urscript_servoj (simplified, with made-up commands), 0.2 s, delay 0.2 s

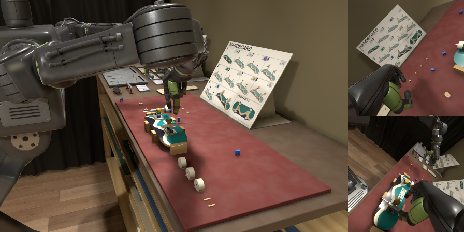R joints 110 42 -111 109 125 -48 -39, 410 -65 131, 0 0 -100, -2 100 0, 22, tips 15 21 124, 15 73 125, 7 43 74, -10 41 66, -22 39 60. L joints 107 76 -105 115 81 -55 23, 470 304 131, 0 0 -100, -94 34 0, 13, tips 18 -27 106, 18 -67 108, 6 -44 74, -10 -40 66, -21 -39 59. Torso joints 402. Base. Camera 136 -851 425, 31 88 -36, 94 -34 -1
right: servoj([1.9236, 0.7332, -1.9318, 1.8952, 2.1811, -0.8335, -0.6847])
right: rq_move(197)
right: set_thumb([0.015, 0.021, 0.124])
right: set_index([0.015, 0.073, 0.125])
right: set_middle([0.007, 0.043, 0.074])
right: set_ring([-0.010, 0.041, 0.066])
right: set_little([-0.022, 0.039, 0.060])
left: servoj([1.8744, 1.3220, -1.8268, 2.0104, 1.4119, -0.9662, 0.4087])
left: rq_move(221)
left: set_thumb([0.018, -0.027, 0.106])
left: set_index([0.018, -0.067, 0.108])
left: set_middle([0.006, -0.044, 0.074])
left: set_ring([-0.010, -0.040, 0.066])
left: set_little([-0.021, -0.039, 0.059])
set_torso([0.402])
set_base([0.000, 0.000, 0.0000])

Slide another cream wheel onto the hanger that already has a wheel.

right: servoj([1.9372, 1.0471, -1.9548, 1.9519, 2.2292, -1.0065, -0.9261])
right: rq_move(196)
right: set_thumb([0.015, 0.022, 0.124])
right: set_index([0.015, 0.072, 0.125])
right: set_little([-0.021, 0.039, 0.060])
left: servoj([1.8741, 1.3211, -1.8269, 2.0087, 1.4123, -0.9664, 0.4081])
left: rq_move(219)
left: set_little([-0.021, -0.039, 0.060])
set_base([0.000, 0.000, 0.0001])
